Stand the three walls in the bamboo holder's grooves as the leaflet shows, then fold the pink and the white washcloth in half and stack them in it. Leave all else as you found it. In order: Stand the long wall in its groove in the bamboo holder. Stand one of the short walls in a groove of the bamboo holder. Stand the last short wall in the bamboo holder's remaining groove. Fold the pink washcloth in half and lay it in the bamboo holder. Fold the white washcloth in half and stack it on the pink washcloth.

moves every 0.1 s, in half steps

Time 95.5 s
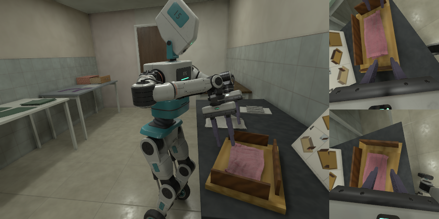C518 R558593411516594471416528547045e478531401 L586593463506589455417530547046e608560558

R533498588521494499500 L526498599521494499500
R535504594520494497500 L527506607522492496500
R535504596520494497500 L527506607524492495500e519480557
R534504596520492497500 L528506609524492495500e520466561
R534504596520492497500 L526506610524492495500e521456567
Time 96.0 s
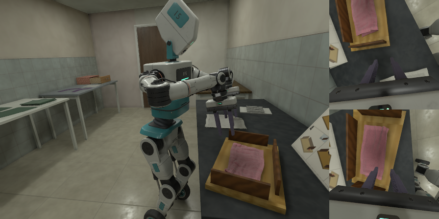C518 R569593439519598492414521546045e491532403 L594593494512596476414522546046e613555574

R534506596521492499500 L526506610525492497500e518448572
R534504596521492499500 L526506610523492498500e511440570
R534504596521492499500 L526504610523492498500e504450575
R534504596521492499500 L524504611523490500500e496466570
R533504594521492499500 L523504609523490500500e492464569
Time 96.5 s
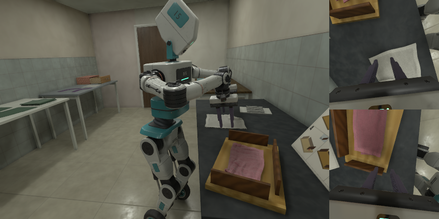C518 R578594465520597512410513542045e506536408 L601595525515599497411515543046e615542594

R533502594521490499500 L526504610525490499500e488468566
R533502594519490499500 L526504610525490499500e484480566
R532502597519490499500 L523504609523490500500e479480563
R532502597521490499500 L525502608523488500500e476474567
R531502595521490499500 L523500609523488500500
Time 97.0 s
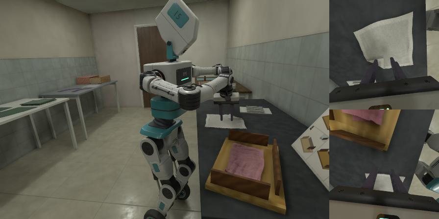C518 R587595492518593532407506535045e521541417 L608595555515597520407507536046e610535614

R532502591519490499500 L522500605522490501500
R530500587519490499500 L522502601522490501500
R525500574517492500500 L519502587519490499500
R520500559513494501500 L514500567515492501500
R513500542508496499500 L509500548511494500500
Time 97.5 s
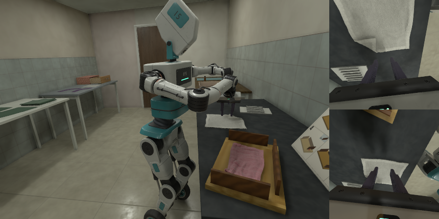C518 R594595512514588546404500528045e531547428 L613596578511592537404501528046e602534628

R508500527506498498500 L505500530506496500500
R502502512 L503500514
L501500504502500499500
hold
hold
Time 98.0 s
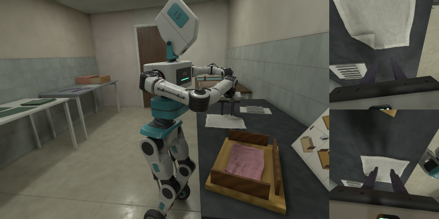C518 R595596515514587548404500528045e533548429 L614596581511591539404500527046e600534630

R502510506 L499512498
R504526516 L497526497
R506546528500498500500 L493546494
R507560536 L493560492
R504570535 L493570492500498500500
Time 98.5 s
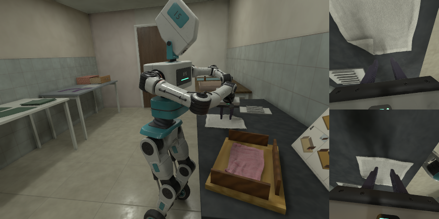C518 R596607521513587548404500527045e535552434 L612607580511591539404500527046e601537628

R504570528 L493570494
R503562518 L494562496e507512489
R501552508 L497550499
R500538500500500500500 L500536500
R500526500 L500528500
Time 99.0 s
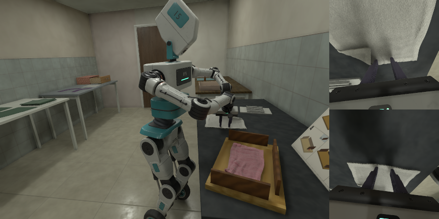C518 R596621524513587548404500527045e535560438 L612621579511591540404500526046e603541625

R500516500 L499518498
R500510500 L500510500
hold
hold
R500508500500500500490 L500504500498500501490
R500506500500500500490 L500504500498500501490
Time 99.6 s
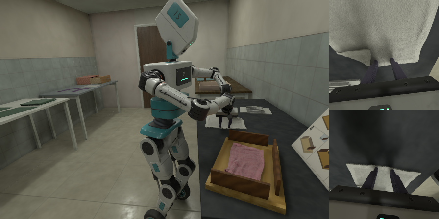C518 R596622524514586548404500527045e534561438 L612623579511591539404501526046e603541625

R500506500501500502490 L500506500501500502490
hold
R500508500498500501490 L500504500500500500490
R500508500498500501490 L500504500498500501490
R500506500498500501490 L500506500498500501490
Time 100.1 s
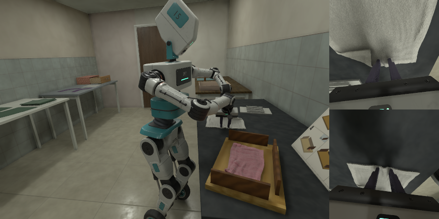C518 R597622524514586548404500527036e534561438 L611623579511591539404500527027e603542625

R500506500498500501490 L501504502500500500490
L501504502500500500490
R499506498501500502490 L503504501500500500491
R499506498501500502490 L501504502500500500492
R499508498500500500490 L501504502500500500494
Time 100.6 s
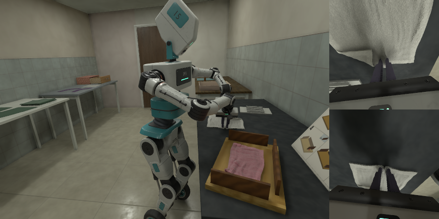C518 R596622524513586549404500527017e534561438 L611623579511591539404500527011e603542625

R500508500498500501491 L501504502500500500495
R499508498498500501494 L501504502501500502495
L501506502499500503495
hold
L501504502500500500500
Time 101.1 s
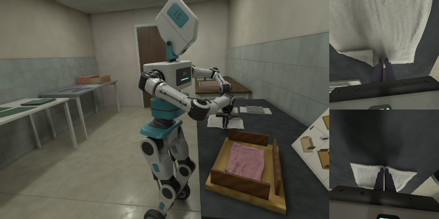C518 R597622524514586549404501527005e534561438 L611623579511591539404500526009e603542625

hold
R497508499499500503490
hold
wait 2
R497506499
R497502499 L501500502
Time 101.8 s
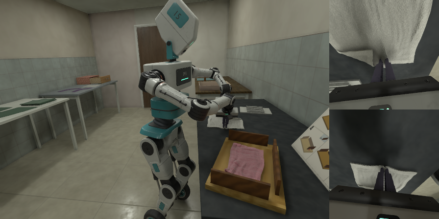C518 R597622524514586549404500527004e534561438 L611623579511591539404500526009e603542625

R497496499 L501492502
R497486499 L501482502
R500476500 L500476500
R500478500 L500478500
R500484500 L502484499
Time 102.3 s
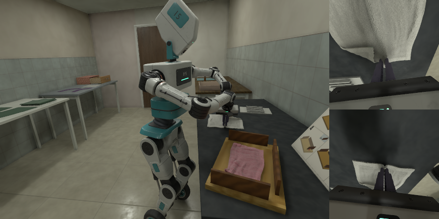C518 R596618524513587548404500527004e535559438 L612618579511591539404500526009e602540626

hold
L500498500
R500500500
hold
L500500500
R500492500 L500492500
R500484500 L500484500
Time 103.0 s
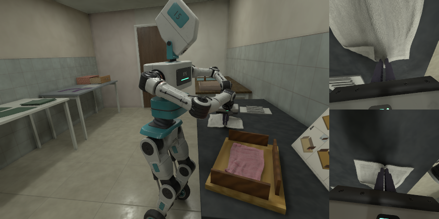C518 R596616524513587548404500527004e535558438 L612616579511591539404500526009e602540626

R500470500 L500470500
R500456500 L501456502
R499440498 L499440503
R499426498 L500428500
R500418494 L500418494
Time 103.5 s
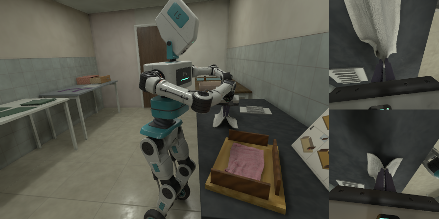C518 R596603524513587548404500527004e537551436 L612603579511592539404500527008e602536628

R500414487 L500414487500500500500e510472492
R497414475e502474493 L499414475496502501500e513456482
R496418461500502500500e491454476 L501418461494502502500e516444475
R494428445498502501500 L500426442491502503500e521444460
R493434428496502501500 L500436425489504504500e524444450
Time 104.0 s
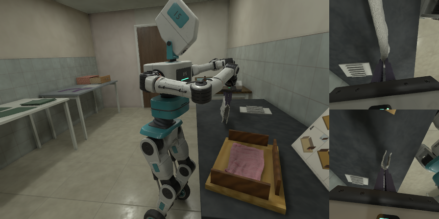C518 R595578513514587547404500528004e535539430 L611578568510594533404500528008e605524622

R492448415494504502500 L500448413485504506500e520438446
R493460407491504503500 L501458406483504506500e514436446
R492470403487504505500 L501470399483506506500e514450441
R490480399483506506500 L502480395482506504500
R491488395481506507500 L500488391481506505500
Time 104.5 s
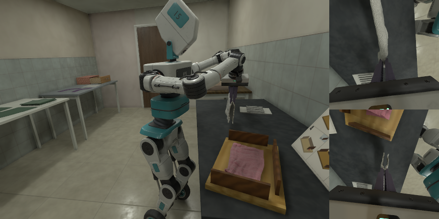C518 R593569487512592537405500533004e527531421 L611569541506598518406500533008e610510605

R490494393481506507500 L499492389479506506500
R490496393481506507500 L501496389479506506500
R490498393481506507500 L501500389481506507500
R490500393481504507500 L501502389481506507500e508500435
R490502393479504508500 L501502389479504506500e505502438
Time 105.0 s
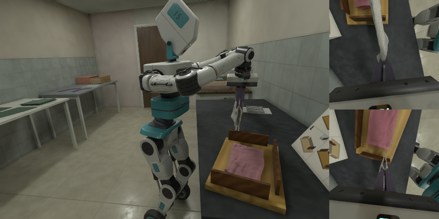C518 R590568457508598520407499537004e519526415 L611568510500600501407499538008e614509586

R490502393479506508500 L502502390479504506500e504508441
R491502395479506508500 L500502391481506507500e504520435
R490500393479506508500 L502502390481506507500
R490500393479506508500e485474495 L502502390481506507500
R489500395479506508500e486468497 L502502390479506508500
